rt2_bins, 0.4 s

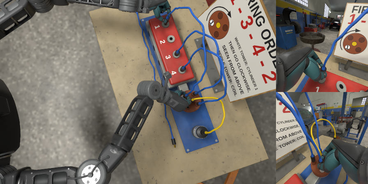R 785 -164 990, 57 19 -80, 35 -94 3, 6, tips 14 32 124, 16 60 125, 7 46 63, -10 43 55. L 827 203 1001, 38 -51 -78, -82 -57 -2, 8, tips 16 -30 124, 16 -60 125, 7 -45 63, -10 -44 55. Base. Camera 541 -216 1956, 5 14 -99, 95 -32 0

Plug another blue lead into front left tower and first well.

0 128 128 124 128 128 128 255 128 128 128 128 128 128 128 128 128 128 128 128 128 128 124 128 128 128 255 128 128 128 128 128 128 128 128 128 128 128 128 128 128 128
